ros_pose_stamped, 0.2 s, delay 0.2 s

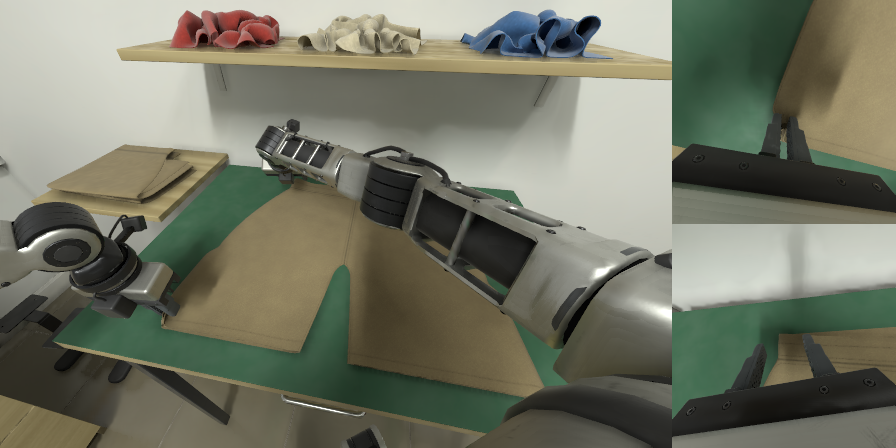R 734 -151 844, 62 -27 -74, -40 -92 0, 51. L 436 160 816, 12 -9 -99, -45 -89 3, 9. Base. Head -22 42. Camera 117 -31 1216, 69 -28 -67, -37 -93 0
right_pose: {position: {x: 0.7343, y: -0.1506, z: 0.8445}, orientation: {x: 0.913, y: -0.189, z: 0.354, w: 0.072}}
right_gripper: {position: 0.0509}
left_pose: {position: {x: 0.4363, y: 0.1600, z: 0.8157}, orientation: {x: 0.971, y: -0.228, z: 0.068, w: 0.030}}
left_gripper: {position: 0.0094}
base: {forward: 0.0000, left: 0.0000, turn_left: 0.000}
head: {pan: -0.382, tilt: 0.733}

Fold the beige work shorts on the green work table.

right_pose: {position: {x: 0.7345, y: -0.1508, z: 0.8442}, orientation: {x: 0.913, y: -0.189, z: 0.353, w: 0.072}}
left_pose: {position: {x: 0.4316, y: 0.1532, z: 0.8116}, orientation: {x: 0.970, y: -0.231, z: 0.065, w: 0.032}}
left_gripper: {position: 0.0012}
base: {forward: 0.0000, left: -0.0001, turn_left: 0.000}
